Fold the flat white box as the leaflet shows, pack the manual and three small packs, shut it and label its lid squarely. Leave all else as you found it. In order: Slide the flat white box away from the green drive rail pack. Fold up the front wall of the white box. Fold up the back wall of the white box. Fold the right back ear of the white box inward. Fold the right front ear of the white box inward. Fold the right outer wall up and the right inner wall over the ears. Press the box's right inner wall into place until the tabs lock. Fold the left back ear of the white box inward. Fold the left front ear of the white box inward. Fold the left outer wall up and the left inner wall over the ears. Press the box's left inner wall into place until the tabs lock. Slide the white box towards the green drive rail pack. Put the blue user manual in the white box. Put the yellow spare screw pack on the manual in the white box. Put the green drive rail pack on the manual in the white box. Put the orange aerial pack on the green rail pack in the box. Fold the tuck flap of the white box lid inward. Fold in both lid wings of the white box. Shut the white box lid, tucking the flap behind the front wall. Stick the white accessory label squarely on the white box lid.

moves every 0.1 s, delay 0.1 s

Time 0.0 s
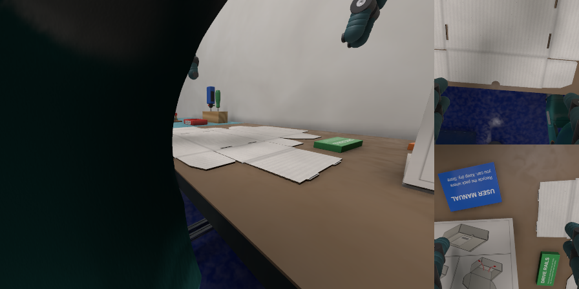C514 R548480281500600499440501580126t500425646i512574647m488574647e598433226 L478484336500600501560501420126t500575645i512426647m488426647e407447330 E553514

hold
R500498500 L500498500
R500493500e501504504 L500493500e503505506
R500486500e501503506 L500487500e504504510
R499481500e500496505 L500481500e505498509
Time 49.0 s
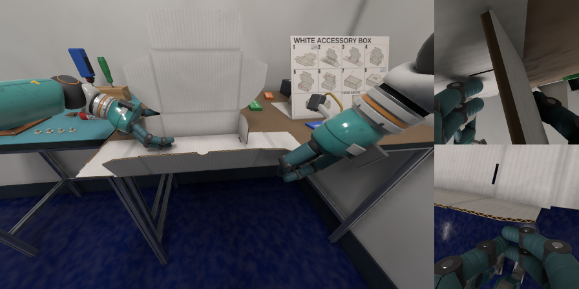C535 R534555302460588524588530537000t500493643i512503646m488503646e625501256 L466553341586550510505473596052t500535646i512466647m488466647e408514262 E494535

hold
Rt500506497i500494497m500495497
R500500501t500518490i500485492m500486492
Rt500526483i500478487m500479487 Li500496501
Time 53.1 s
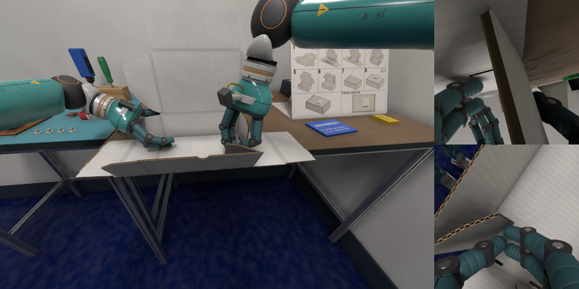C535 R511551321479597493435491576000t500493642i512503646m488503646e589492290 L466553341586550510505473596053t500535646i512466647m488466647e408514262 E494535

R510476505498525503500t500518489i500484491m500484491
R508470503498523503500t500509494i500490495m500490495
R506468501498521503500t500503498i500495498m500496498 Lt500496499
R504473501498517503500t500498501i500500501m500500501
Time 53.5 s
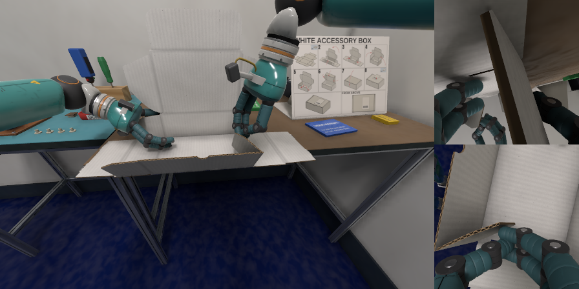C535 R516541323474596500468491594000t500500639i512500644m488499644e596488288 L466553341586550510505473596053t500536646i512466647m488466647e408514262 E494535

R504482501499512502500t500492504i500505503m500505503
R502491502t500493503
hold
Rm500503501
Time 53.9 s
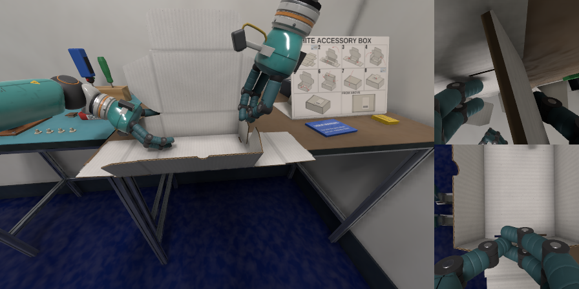C535 R517533323471596504486492599000t500496641i512502646m488502646e600485287 L466553341586550510505473596053t500536646i512466647m488466647e408514262 E494535

hold
Rt500512494i500490495m500490495
Rt500523486i500480488m500480488
R501501500499502500500t500525484i500479487m500479487
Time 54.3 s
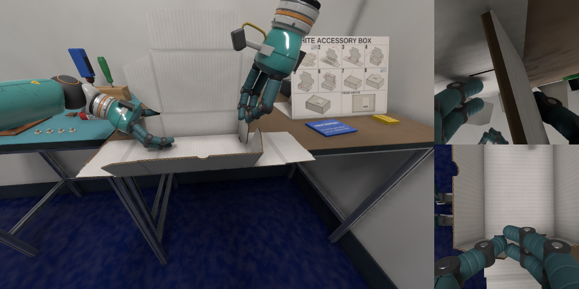C535 R517533323471596504486492599000t500493642i512503646m488503646e599485287 L466553341586550510505473596053t500536646i512466647m488466647e408514262 E494535

R506501498498506502500t500506495i500496496m500497496
R513500495496511505500t500477504i500522503m500522503
R521500491493519508500t500464506i500538504m500539504
R527501488491526511500t500460506m500535504
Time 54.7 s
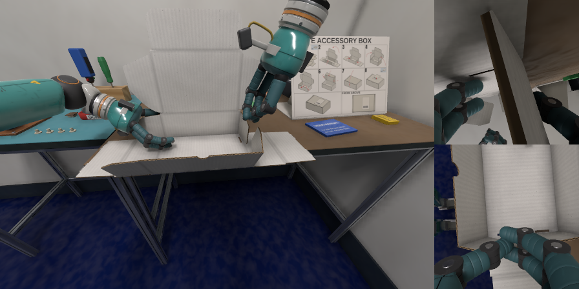C535 R520532322468595503495495600000t500497639i512502644m488503644e603485284 L466553341586550510505473596053t500536646i512466647m488466647e408514262 E494535

R531501486489530513500i500526501m500526501
R533501485488532513500t500488500
R532504486488532513500t500497500i500506499m500505499
R530508488489532514500i500502499
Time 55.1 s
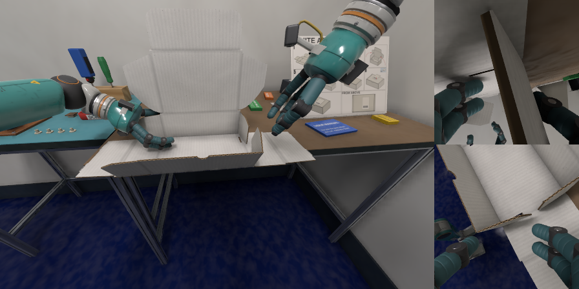C535 R532532316454588507538513592063t500459645i512538648m488539648e621486270 L466553341586550510505473596053t500536646i512466647m488466647e408514262 E494535

R527515491489533514500
R524522494488532513500
R521528497488532513500i500499500 Li500494501
R520531498489533513500t500501501
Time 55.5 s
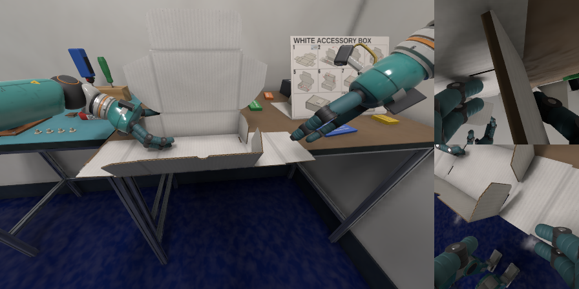C535 R544538311442580518571538559065t500458645i512540647m488540647e633484252 L466553341586550510505473596053t500536646i512466647m488466647e408514262 E494535

R519532498489533514500m500499500
R519532499489532514500
R519532499489532513500t500501500
R518532498489532513500
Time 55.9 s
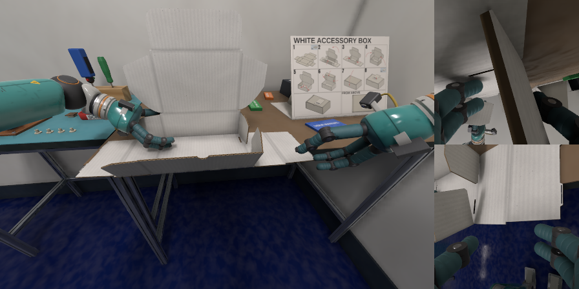C535 R554553311440571537578562506063t500459646i512539647m488539647e638489237 L466553341586550510505473596053t500536645i512465646m488466647e408514262 E494535

R515533498490530512500 Li500495502
R512535499491525509500
R505538500495515506500
R498539501498507503500
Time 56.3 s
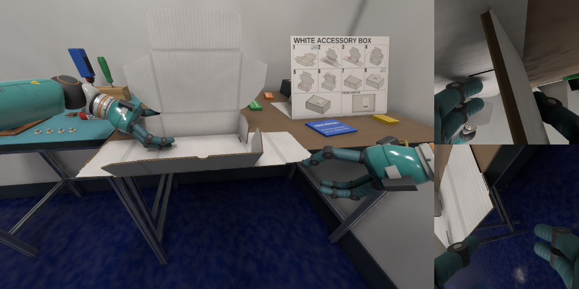C535 R560568310447568550561572468063t500460646i512539647m488539647e635504226 L466553341586550510505473596053t500536645i512466646m488466647e408514262 E494535

R494530507
R494519514
R495510517e492507516
R496504516e495503515
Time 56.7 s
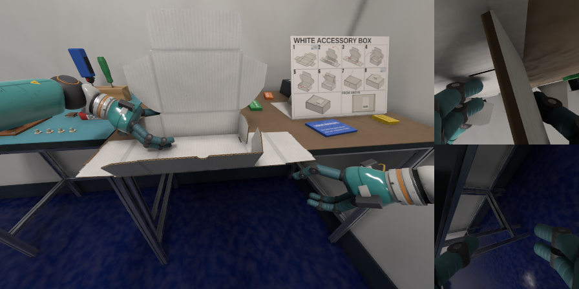C535 R557579314447567552559573465063t500460646i512539647m488539647e630512229 L466553341586550510505473596053t500536645i512465646m488466647e408514262 E494535

R497501510e497502509
hold
hold
R500500501
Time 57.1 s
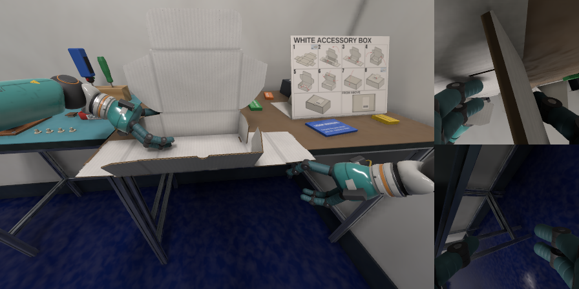C535 R557579317447568552559573465063t500460646i512539647m488539647e629512232 L466553341586550510505473596053t500536645i512466646m488466647e408514262 E494535

R501498501
R502488502499501500500
R503476502498502500500
R502465502498503500500
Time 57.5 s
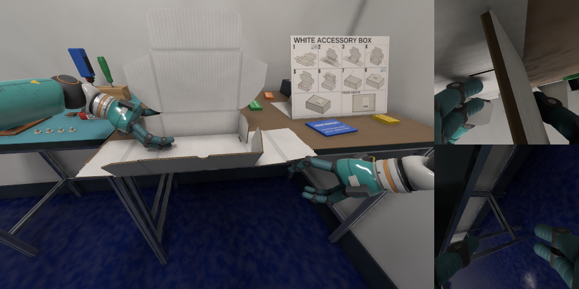C535 R557576317448568552559572464063t500460646i512539647m488539647e630511231 L466553341586550510505473596053t500536645i512466646m488466647e408514262 E494535

R499459502498503500500
R493458502498503501500
R487459501498504501500
R480461500498505500500t500499500 Lt500495500
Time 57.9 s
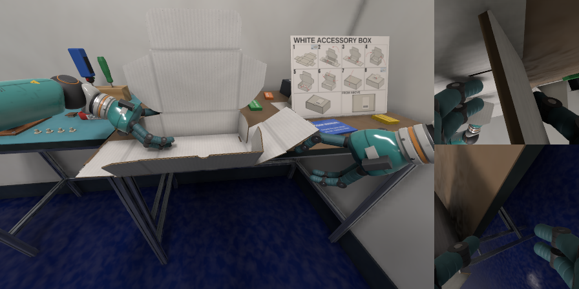C535 R555558317450569552557572460062t500460646i512539647m488539647e633506231 L466553341586550510505473596053t500536645i512466646m488466647e408514262 E494535

R474464498497506500500e492505516
R468468498496507501500
R464474497495508501500 Lt500495499
R461480496495508500500 Li500495502
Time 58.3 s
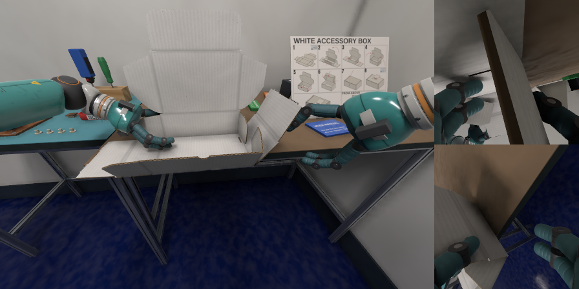C535 R541543315455572553551569450062t500460646i512539647m488539647e627511240 L466554341586550510504473596053t500536646i512465647m488466647e408514262 E494535

R462484496495509500500t500497500i500502500m500502500
R468490495493510499500t500496500
R475495494492510497500t500494500i500503500m500503500
R480497495493509497500
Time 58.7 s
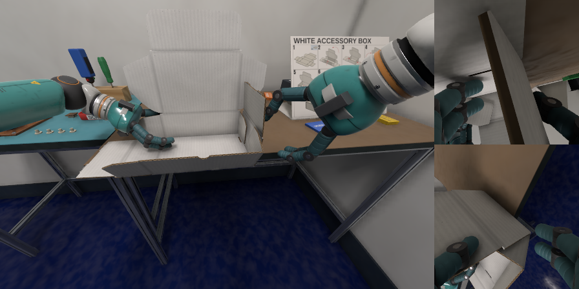C535 R529538313463577553545564438065t500459645i512541647m488541647e616518251 L466554341586550510505473596053t500536646i512466647m488466647e408514262 E494535

R483500497494506498500t500497500i500500499m500500499
R484503501496500499500i500499500m500499500
R486505506499494500500t500499500i500499500m500500499
R490506510501490500500t500504500i500497500m500497500
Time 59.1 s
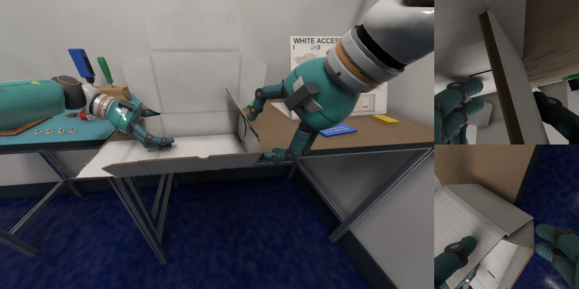C535 R522538312468581549543559432067t500457645i512541647m488541647e605521260 L466554341586550510505473596053t500536646i512466647m488466647e408514262 E494535

R493505512501489500500t500509500i500494500m500494500
R495504513500489500500t500512499i500492499m500490500
R496504513499489500500i500493499
R496505511497490497500t500511498i500491499m500489499
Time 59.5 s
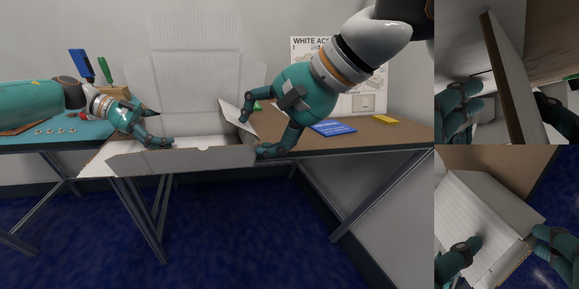C535 R519539317461580545553560440053t500466645i512535646m488537647e605519262 L466554341586550510505473596053t500536646i512466647m488466647e408514262 E494535

R495507508493491493500t500507499
R494511507488491488500t500503500i500496500m500494499 Li500494501
R494513505487492486500t500502501m500495500
R495510504492495491500t500500501m500498500 L499514498501500501500
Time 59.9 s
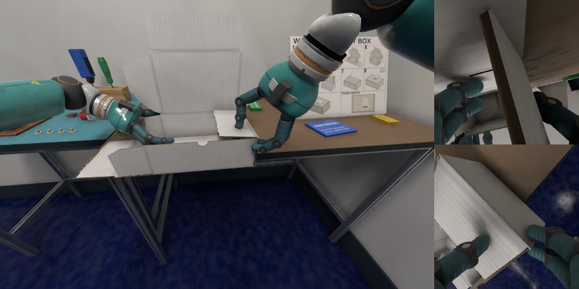C535 R517542319466590529568544441042t500472644i512530646m488531646e602514270 L466554341586550510505473596053t500536646i512466647m488466647e408514262 E494535

R497506503497498497500t500498501i500499501
Ri500499501m500499501
Rt500497501i500500501
Rm500500501
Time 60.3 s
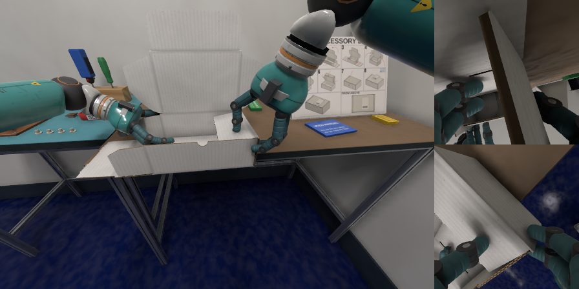C535 R517543319471593524572538442043t500471645i512531646m488531646e598512275 L466554341586549510505473596053t500536646i512466646m488466647e408514262 E494535

R499505502499500499500
R499508502496499496500t500498500 Li500493502
R499510501494499494500t500501500m500499500
R499510501495499494500t500505499i500496499m500496499
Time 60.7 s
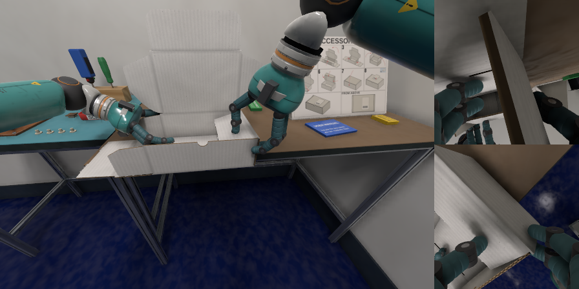C535 R517544319475595520574533441046t500469645i512532647m488532647e596511276 L466554341586549510505473596053t500536646i512466646m488466647e408514262 E494535

R500510500496500495500t500506499m500495499
R501509499496500496500
R502509499496500496500m500497500
R502509499497500497500m500499500
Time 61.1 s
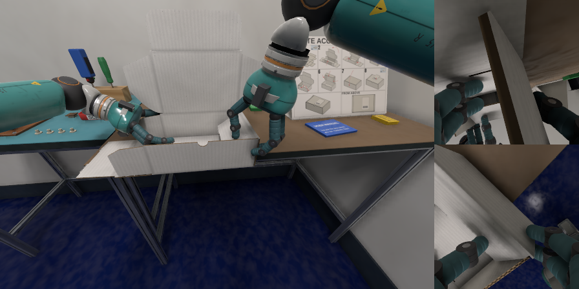C535 R517546319481597515576524440041t500471645i512529646m488529646e593510279 L466554341586549510505473596053t500536645i512466646m488466647e408514262 E494535

R502509499497500497500
R503508499497499497500
R503507499i500499500m500499500
R503507498498499498500
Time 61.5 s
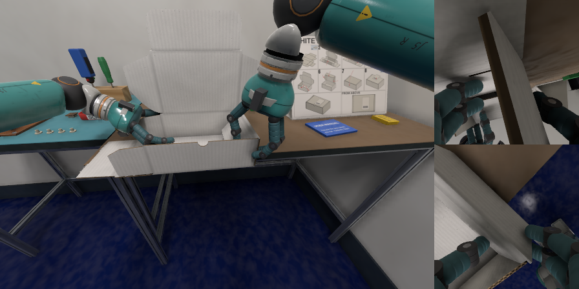C535 R517548318485598512577519440039t500472644i512528646m488528646e591510280 L466554341586549510505473596053t500536645i512466646m488466647e408514262 E494535

R504507498499497496500t500503500
R504505499501492495500t500505500i500498500m500498500
R504504500502491496500
R503503500i500498500m500498500
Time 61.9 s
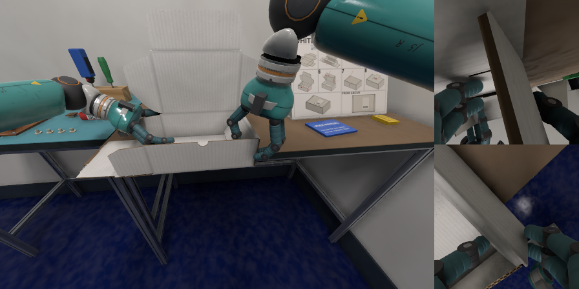C535 R518549318489599512583516446037t500472645i512527646m488526646e591509280 L466554341586549510505473596053t500536645i512466646m488466647e408514262 E494535

Rt500505499i500498500m500498500
R500501501500500500500t500506499i500498500m500498500 L500501501500500500500
Ri500498500
Ri500498500m500498500
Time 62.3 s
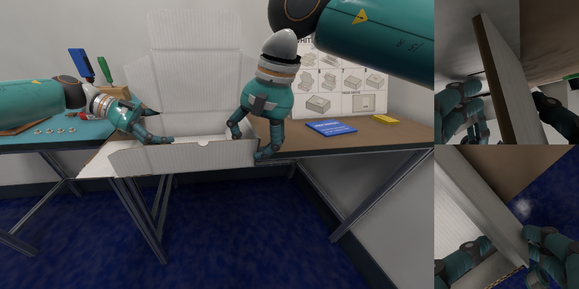C535 R518549317489599513584516448033t500475645i512525646m488525646e591508280 L467553341587549509505474596052t500534645i512462648m488466647e409514262 E494535

Rt500504499i500498500m500497499 Li500498501
Rt500505499i500496500m500496499 Li500499500
Rt500506499m500495499 Lt500499500i500501500
R503503498502491496500i500495499 L498509497500500501500t500500501i500502499
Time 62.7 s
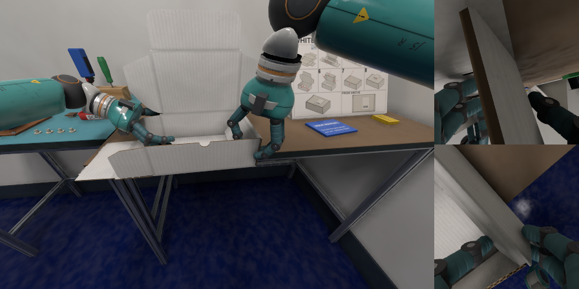C535 R518549318489599513584516448031t500476645i512524646m488524646e591508281 L467553341587549510505473596052t500532645i512461648m488466647e408514262 E494535

R505504495506480492500t500507498m500495499 L497516495501500502500t500501500
R504504501508476490500t500507498i500495499 L496518495i500502499
R502505510509476490500t500508498m500497500 Lt500499500i500502500
R499505520511478490500t500508498i500497500m500497500 L496516499500500503500
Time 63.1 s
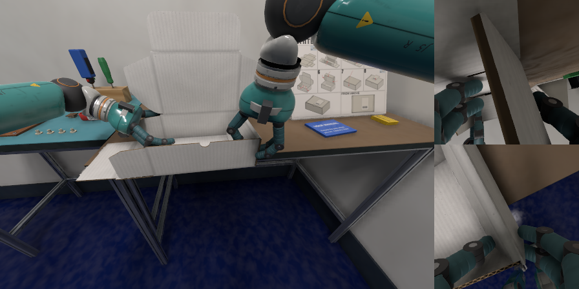C535 R519550318495598520596510475023t500479644i512520645m488519645e592506282 L467554341587549510504472596054t500537646i512466646m488466647e408515262 E494535

R498505525512479491500t500506498i500497499
R496508529513483494500t500504499i500496499 L498515499i500497501
R495510533514489498500t500501500i500496499m500499501 Lt500493499i500496501
R494513536515493500500i500498500m500499501 Lt500491499
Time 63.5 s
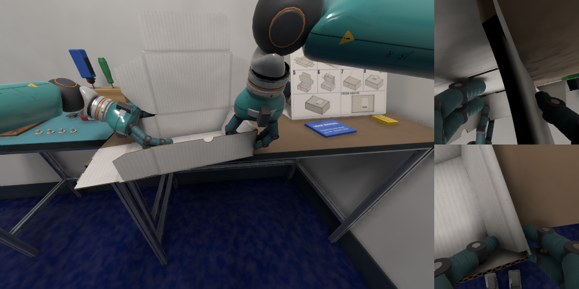C535 R519551328499593538600500503021t500484643i512522646m488520644e591502285 L465554341586550511503473596057t500542646i512469645m488466647e407515261 E494535

R493516538515494501500t500498501i500501500m500500501 Lt500489499i500494502
R493517536514495501500t500498501 Lt500487499i500493502
R493515531512495501500t500498500 Lt500485499i500492503
R494509522509496501500i500499500 Lt500484499i500491503
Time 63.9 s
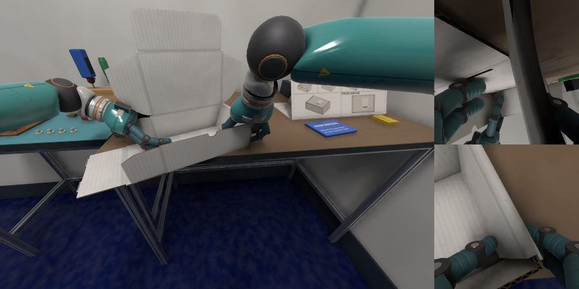C535 R517555340496585552600499508029t500481644i512524646m488529646e590503285 L464554341586549513501473596058t500542645i512469645m488466647e407515261 E494535

Ri500499500 Lt500484499
Rt500500501m500499500 Lt500484499i500491503
Rt500504500i500497499m500497500 Lt500483498
Rt500506499i500495499m500496499 Lt500482498i500491502
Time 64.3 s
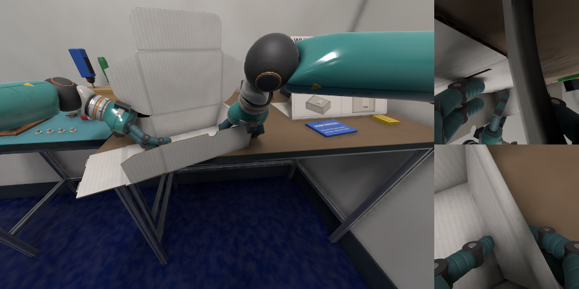C535 R516556343494582556599499511030t500478645i512523646m488527646e589504284 L464554342586549512501473596056t500540646i512467646m488466647e407514261 E494535

R502501505501496501500t500503499i500499500m500498500 Lt500482498i500491502
R502500507501491501500t500499500i500502501m500500499 Lt500481498i500490502
R501499509500487500500t500498500i500503501m500501500
R499499511500484500500i500503500 Lt500480497
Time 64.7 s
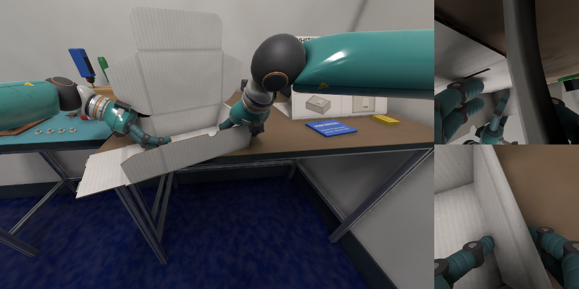C535 R515555344488582556598500520030t500478644i512522646m488527646e591503284 L464554342586549512502473596055t500539646i512466646m488466647e407514261 E494535

R497500514500483500500m500499501
R494500517500484501500m500498500 Lt500480497i500491503
R492500520501489501500
R491501520501495500500
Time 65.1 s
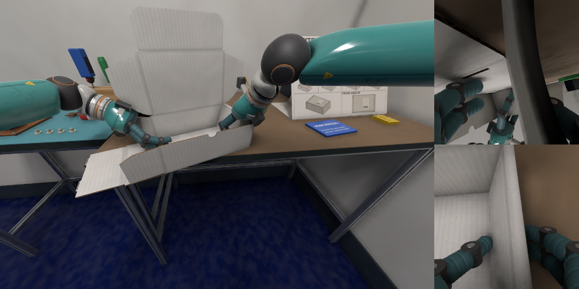C535 R512555351474581552590500544032t500476645i512524646m488526646e593498285 L464554342586550512502473596055t500538646i512466646m488466647e407514261 E494535

R491502520500498500500t500501499 Lt500480496
R491501520 Lt500479496
R492501519
R492501517 Lt500479495
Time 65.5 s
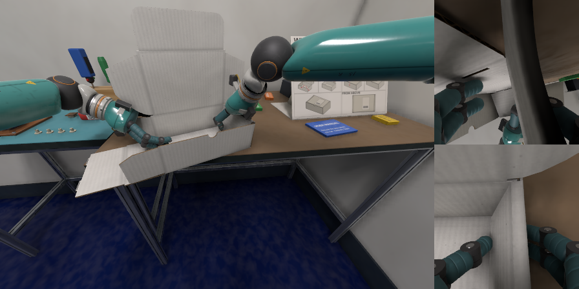C535 R509555358473581551589500546032t500476644i512524646m488526646e587498288 L464554342586550512503473596055t500537646i512465646m488466647e407514261 E494535

R495501511t500502500
hold
Lt500479495
Lt500478495
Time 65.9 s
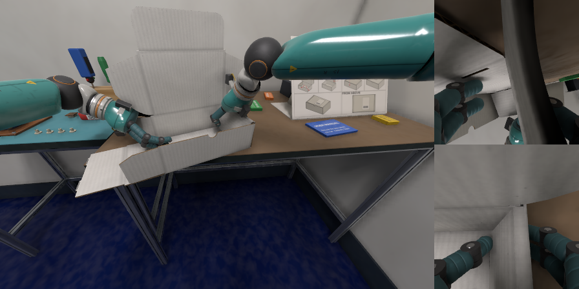C535 R507555362473581552589500546032t500476644i512524646m488526646e583497289 L464554342586550511503473596054t500537646i512465647m488466647e407514261 E494535

Rt500498501i500499500m500498500
R503501500500501500500t500497501i500496500m500496500
R505501499500503500500t500497501 Lt500478494
R505502499i500496501m500496501
R504502499i500496500m500496500
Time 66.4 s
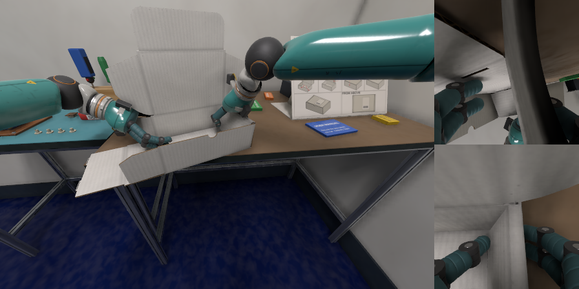C535 R508555361474581552590500543032t500473645i512521646m488522646e584498289 L464554342586550511503473596054t500537646i512465646m488466647e408514262 E494535

R503502500i500496500m500496500 Lt500478494
R503501500t500500501i500495500m500495500
Rt500501500i500495500m500495500 Lt500478494
R502501500t500501500i500495500m500495500
